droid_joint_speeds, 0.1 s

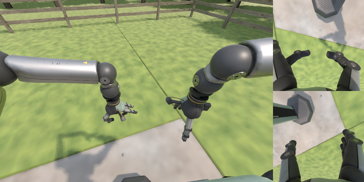R joints -40 128 53 144 -69 21 -168, 351 -235 1182, -1 1 -100, 97 -26 -1, 126, tips 0 -75 145, 23 74 147, 0 74 147, -23 74 147. L joints 102 22 -105 113 -75 5 113, 452 64 1082, 0 -1 -100, -39 92 -1, 41, tips 0 30 129, 23 -103 129, 0 -29 130, -23 -103 129. Torso joints 887. Base. Head -6 46. Camera 139 -8 1614, 69 -7 -72, -10 -99 0

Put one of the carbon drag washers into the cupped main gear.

[-0.01, 0.01, 0.00, -0.02, 0.00, 0.00, -0.01, 0.00, 0.000, 0.000, 0.000, 0.000, 0.000, 0.000, 0.000, 0.000, 0.000, 0.000, 0.000, 0.000, 0.00, 0.00, 0.00, -0.02, 0.00, 0.00, -0.02, 0.67, 0.000, 0.000, 0.000, 0.000, 0.000, 0.000, 0.000, 0.000, 0.000, 0.000, 0.000, 0.000, 0.000, 0.113, 0.012, 0.00, 0.00, 0.00]
